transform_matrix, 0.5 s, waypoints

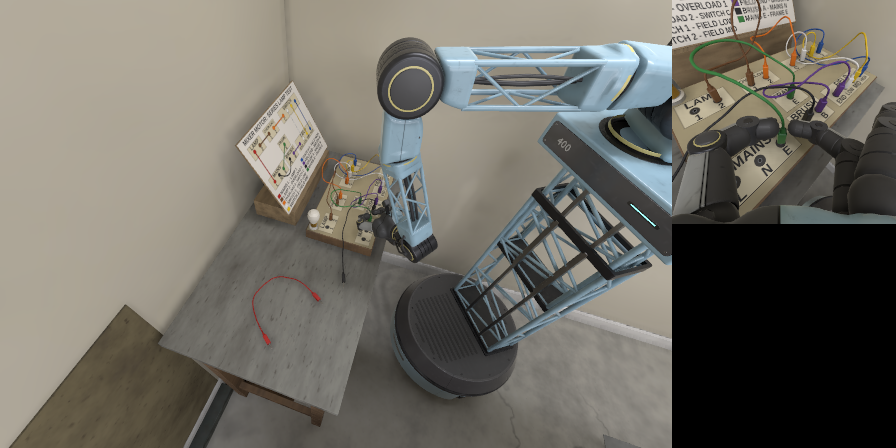R 469 -305 890, 16 -87 -48, -98 -21 6, 10, tips 0 -18 157, 30 123 159, 0 15 160, -30 123 158. Base. Camera 820 333 1732, -20 -58 -79, -96 26 6
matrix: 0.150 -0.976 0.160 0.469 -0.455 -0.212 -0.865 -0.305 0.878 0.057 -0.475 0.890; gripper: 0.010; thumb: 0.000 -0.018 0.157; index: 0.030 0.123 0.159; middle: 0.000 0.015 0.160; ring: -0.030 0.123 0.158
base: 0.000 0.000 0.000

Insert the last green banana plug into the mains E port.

matrix: 0.150 -0.976 0.160 0.470 -0.456 -0.212 -0.864 -0.305 0.877 0.056 -0.477 0.884; gripper: 0.000; thumb: 0.000 -0.011 0.155; middle: 0.000 0.003 0.155; ring: -0.030 0.121 0.160
